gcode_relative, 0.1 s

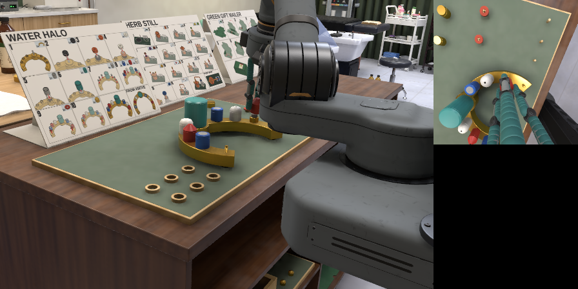R 502 -382 102, 17 -14 -98, -50 -86 3, 31. Base. Camera -75 668 426, 52 -78 -35, -82 -57 4

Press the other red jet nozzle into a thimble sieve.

G91 G1 X0.0 Y0.4 Z-0.5 A0.0 B0.0 C0.0 S25.8
